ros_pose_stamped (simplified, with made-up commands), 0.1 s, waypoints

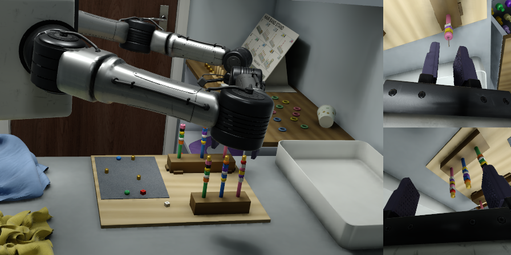R 491 -199 247, 0 0 -100, -70 71 0, 94. L 637 99 203, 0 0 -100, 64 77 0, 24. Base. Camera -179 -1295 831, 41 82 -39, 91 -40 11
right_pose: {position: {x: 0.4913, y: -0.1993, z: 0.2466}, orientation: {x: -0.380, y: 0.925, z: -0.001, w: 0.002}}
right_gripper: {position: 0.0940}
left_pose: {position: {x: 0.6369, y: 0.0989, z: 0.2032}, orientation: {x: 0.339, y: 0.941, z: -0.002, w: 0.002}}
left_gripper: {position: 0.0239}
base: {forward: 0.0000, left: 0.0000, turn_left: 0.000}

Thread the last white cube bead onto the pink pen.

right_pose: {position: {x: 0.4906, y: -0.1987, z: 0.2469}, orientation: {x: -0.380, y: 0.925, z: -0.002, w: 0.002}}
left_pose: {position: {x: 0.5855, y: 0.0639, z: 0.2029}, orientation: {x: 0.404, y: 0.915, z: -0.002, w: -0.001}}
